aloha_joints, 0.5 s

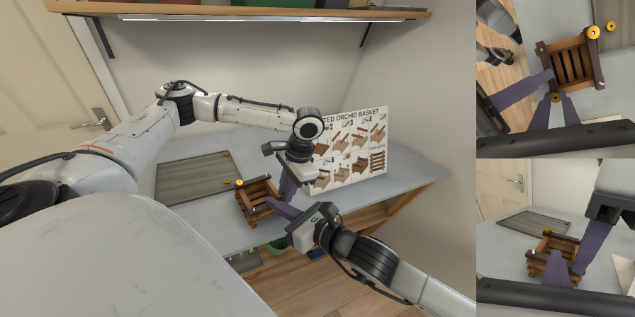R joints 70 22 -98 104 -139 16 -151, 417 183 100, 19 89 -41, 98 -21 1, 0. L joints 93 38 -96 99 91 -86 -150, 469 164 101, 0 0 -100, 52 85 0, 24. Torso joints 397. Base. Head 43 40. Camera 132 58 526, 56 52 -64, 68 -73 0
[1.616, 0.660, -1.669, 1.725, 1.597, -1.501, -2.626, 0.19, 1.218, 0.380, -1.716, 1.814, -2.432, 0.276, -2.634, 0.00, 0.397, 0.000, 0.000, 0.000, 0.751, 0.699]

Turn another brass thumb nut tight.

[1.614, 0.661, -1.666, 1.723, 1.594, -1.502, -2.507, 0.30, 1.222, 0.377, -1.725, 1.809, -2.426, 0.282, -2.634, 0.00, 0.397, 0.000, 0.000, 0.000, 0.750, 0.699]
